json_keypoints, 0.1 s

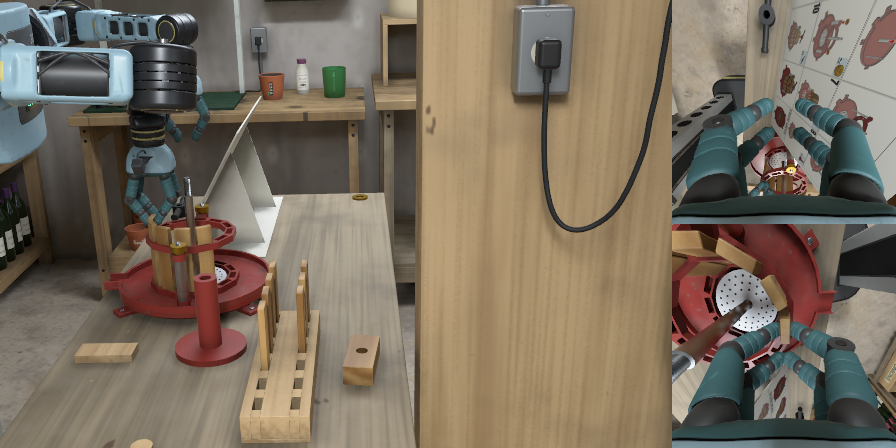R 296 41 147, -2 0 -100, -98 21 2, 4, tips 19 -9 131, 19 12 131, -19 5 130, -19 -5 130. L 361 339 230, 0 0 -100, 100 -1 0, 21, tips 18 19 131, 19 -18 131, -19 -19 131, -19 19 131. Base. Camera 387 -1365 596, 16 93 -33, 98 -18 -3
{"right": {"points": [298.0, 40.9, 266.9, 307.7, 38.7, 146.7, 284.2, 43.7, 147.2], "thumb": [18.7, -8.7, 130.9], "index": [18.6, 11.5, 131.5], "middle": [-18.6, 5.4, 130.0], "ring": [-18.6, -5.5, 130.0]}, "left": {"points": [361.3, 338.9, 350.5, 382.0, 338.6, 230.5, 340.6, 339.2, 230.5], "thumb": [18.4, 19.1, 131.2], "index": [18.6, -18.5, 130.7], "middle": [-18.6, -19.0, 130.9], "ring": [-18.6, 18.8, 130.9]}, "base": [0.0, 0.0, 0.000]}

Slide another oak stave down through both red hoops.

{"right": {"points": [298.2, 40.3, 263.8, 308.4, 38.6, 143.6, 284.2, 43.8, 144.0], "thumb": [18.7, -10.7, 131.0], "index": [18.6, 13.6, 131.5], "middle": [-18.6, 7.5, 130.0], "ring": [-18.6, -7.5, 130.0]}, "left": {"points": [361.6, 338.9, 350.5, 382.5, 338.7, 230.5, 340.7, 339.3, 230.5], "thumb": [18.4, 19.2, 131.2], "index": [18.6, -18.8, 130.8], "middle": [-18.6, -19.3, 130.9], "ring": [-18.6, 19.6, 131.0]}, "base": [0.2, 0.2, 0.000]}
